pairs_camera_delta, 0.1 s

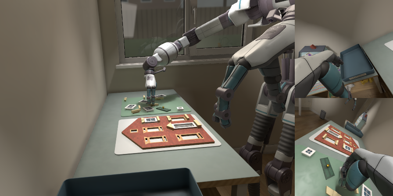R 32 17 1290, 4 96 26, -13 27 -96, 24, tips 22 36 153, 30 80 155, 6 81 154. L 206 24 396, 5 96 26, 95 -12 28, 119, tips 21 13 152, 30 -130 154, 6 -130 154. Base. Camera 418, -5 -96 -26

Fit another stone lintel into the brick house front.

R: position x=+2 y=-9 z=+40 rotation rx=+0.1 ry=+2.1 rz=+0.6 grip=-1 thumb thumb_x=+0 thumb_y=+0 thumb_z=+0 index index_x=+0 index_y=+0 index_z=+0 middle middle_x=+0 middle_y=+0 middle_z=+0 | L: position x=+0 y=+0 z=+0 rotation rx=-0.1 ry=+0.0 rz=+0.0 | base forward=+0 left=+0 turn_left=+0.0
